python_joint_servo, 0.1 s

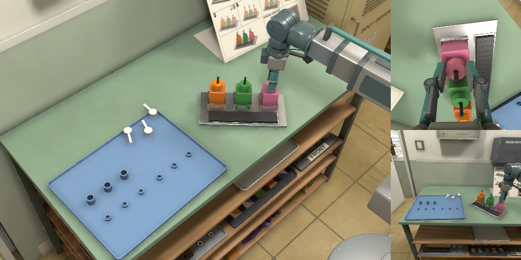R joints -7 93 50 50 0 -93 -33, 605 73 108, 0 0 -100, -65 76 0, 32. Torso joints 612. Base. Camera -8 992 1184, 46 -44 -77, -68 -73 1
arm.servo_j([-0.129, 1.631, 0.050, 0.050, 0.002, -1.631, -0.578])
arm.gripper.move(0.032)
torso.move(0.612)
base.move(0.000, 0.000, 0.000)

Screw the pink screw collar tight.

arm.servo_j([-0.129, 1.629, 0.050, 0.050, 0.002, -1.628, 0.033])
arm.gripper.move(0.022)
